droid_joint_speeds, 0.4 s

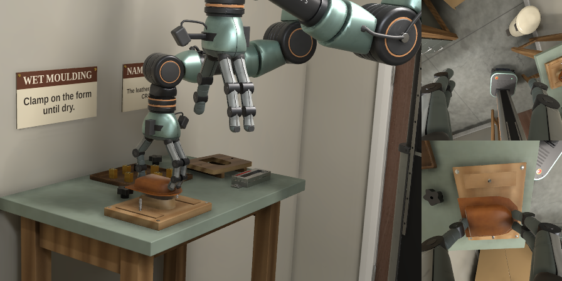R joints 15 -4 69 -4 -84 -118, 498 -201 79, 1 0 -100, -49 87 0, 74, tips 0 -49 145, 12 42 147, -12 43 147. L joints 33 -3 83 -3 -116 90, 569 216 294, 0 0 -100, 0 -100 0, 126, tips 0 75 145, 12 -74 147, -12 -74 147. Torso joints 945. Base. Camera 1044 1165 469, -43 -88 -20, -90 43 5

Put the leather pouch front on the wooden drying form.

[0.00, -0.01, -0.01, -0.01, 0.01, 0.00, 0.53, 0.000, 0.000, 0.000, 0.000, 0.000, 0.000, 0.000, 0.000, 0.000, 0.00, 0.01, 0.00, 0.01, 0.00, 0.00, 0.00, 0.000, 0.000, 0.000, 0.000, 0.000, 0.000, 0.000, 0.000, 0.000, 0.000, 0.000, 0.000, 0.000]
